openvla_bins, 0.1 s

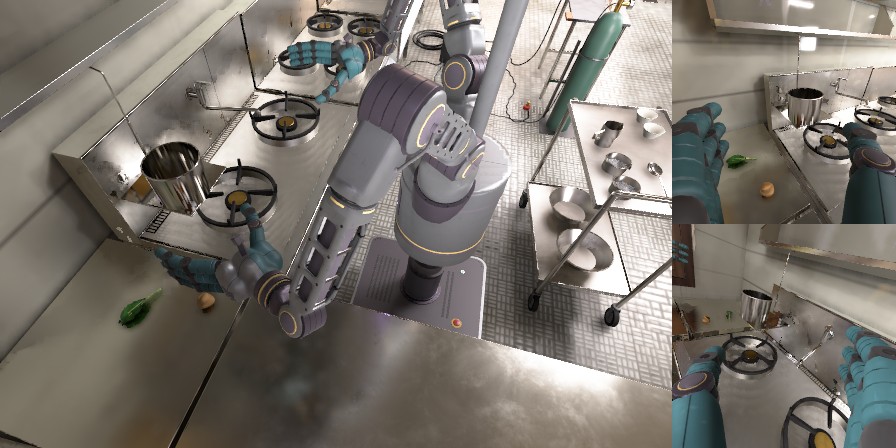R -110 -576 1483, -89 44 -14, -46 -84 30, 202, tips 0 -119 232, 37 116 235, 0 116 235, -37 116 235. L -318 33 965, -72 -44 54, 69 -57 45, 202, tips 0 120 232, 37 -117 234, 0 -117 234, -37 -117 234. Camera 1995, -2 -63 -78

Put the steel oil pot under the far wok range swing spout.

128 129 129 128 128 128 255 128 128 128 128 128 128 128 128 128 128 128 128 128 129 129 128 128 128 255 128 128 128 128 128 128 128 128 128 128 128 128
